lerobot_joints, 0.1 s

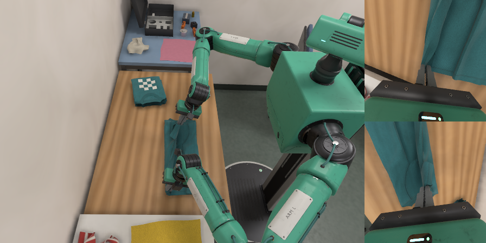R joints 81 38 -94 122 -121 84 -3, 520 -111 105, 34 0 -94, 94 0 34, 2. L joints 72 47 -91 114 54 -75 -19, 567 198 40, 33 0 -95, -95 1 -33, 4. Torso joints 627. Base. Camera 570 647 999, -5 -65 -76, -100 2 5
{"right_j1.pos": 80.5, "right_j2.pos": 37.5, "right_j3.pos": -93.6, "right_j4.pos": 122.0, "right_j5.pos": -121.2, "right_j6.pos": 84.4, "right_j7.pos": -3.4, "right_grip.pos": 2, "left_j1.pos": 71.7, "left_j2.pos": 47.3, "left_j3.pos": -91.1, "left_j4.pos": 114.0, "left_j5.pos": 54.3, "left_j6.pos": -75.0, "left_j7.pos": -18.8, "left_grip.pos": 4, "t1.pos": 627.0, "forward.pos": 0.0, "left.pos": 0.0, "turn_left.pos": 0.0}

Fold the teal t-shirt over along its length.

{"right_j1.pos": 78.2, "right_j2.pos": 37.6, "right_j3.pos": -95.4, "right_j4.pos": 123.9, "right_j5.pos": -126.3, "right_j6.pos": 84.0, "right_j7.pos": -0.6, "right_grip.pos": 0, "left_j1.pos": 70.9, "left_j2.pos": 47.9, "left_j3.pos": -91.4, "left_j4.pos": 115.3, "left_j5.pos": 51.3, "left_j6.pos": -74.3, "left_j7.pos": -17.3, "left_grip.pos": 5, "t1.pos": 626.9, "forward.pos": 0.0, "left.pos": -0.1, "turn_left.pos": 0.0}
